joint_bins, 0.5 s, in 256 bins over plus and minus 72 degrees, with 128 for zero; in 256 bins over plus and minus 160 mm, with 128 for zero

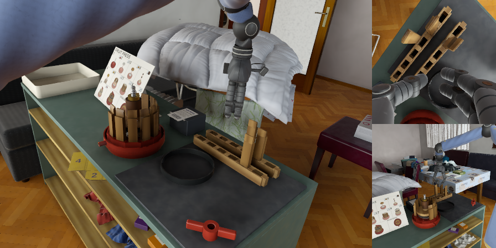R joints 119 16 -127 83 -66 31 -65, 888 -93 218, -1 0 -100, -78 -63 1, 21, tips 0 -23 177, 15 21 178, -15 21 178. Torso joints 603. Base. Camera 229 -636 600, 57 68 -47, 78 -62 6

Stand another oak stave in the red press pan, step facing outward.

122 130 128 113 122 128 148 35 128 128 128 128 128 128 128 128 128 128 128 128 128
